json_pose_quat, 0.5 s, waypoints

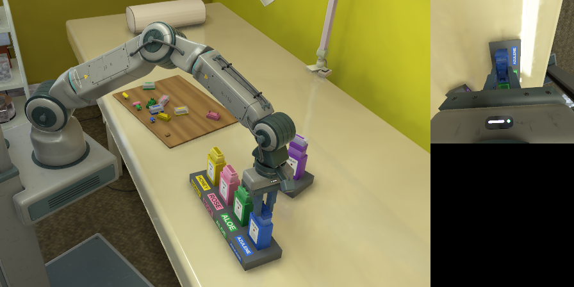R 266 -600 146, 0 -1 -100, -94 35 0, 23. Base. Camera -377 -1025 886, 59 55 -59, 70 -71 4
{"arm": {"position": [0.266, -0.600, 0.146], "rotation": [0.005, 0.570, -0.822, 0.003], "gripper": 0.023}, "base": [0.000, 0.000, 0.000]}

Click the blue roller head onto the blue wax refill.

{"arm": {"position": [0.266, -0.600, 0.145], "rotation": [0.000, 0.570, -0.822, 0.003], "gripper": 0.040}}
